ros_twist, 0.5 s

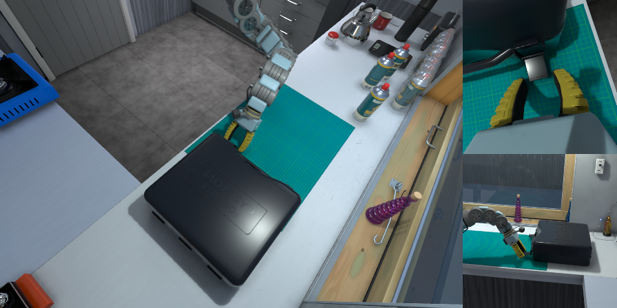R 433 287 23, 56 0 -83, 0 -100 1, 51. Camera 870 543 757, -46 -27 -85, -64 76 10

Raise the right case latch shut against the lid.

twist: {linear: {x: 0.004, y: -0.001, z: -0.004}, angular: {x: 0.00, y: 0.00, z: 0.00}}
gripper: {position: 0.027}
